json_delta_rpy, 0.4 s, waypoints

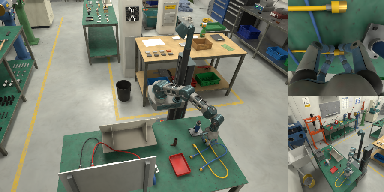R -164 599 23, 0 -4 -100, -59 -81 3, 23, tips 0 -19 155, 23 0 156, 0 23 157, -18 0 154. Base. Camera 568 1363 1271, -19 -73 -66, -97 22 4

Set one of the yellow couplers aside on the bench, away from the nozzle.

{"arm": {"position": {"x": -74.6, "y": -37.4, "z": 30.8}, "rotation": {"roll": -1.2, "pitch": -0.4, "yaw": -11.2}, "grip": 0.05, "thumb": {"thumb_x": 0.0, "thumb_y": 5.2, "thumb_z": -2.8}, "index": {"index_x": -16.6, "index_y": 0.0, "index_z": -7.9}, "middle": {"middle_x": 0.0, "middle_y": -17.0, "middle_z": -8.0}, "ring": {"ring_x": 11.0, "ring_y": 0.0, "ring_z": -5.1}}}
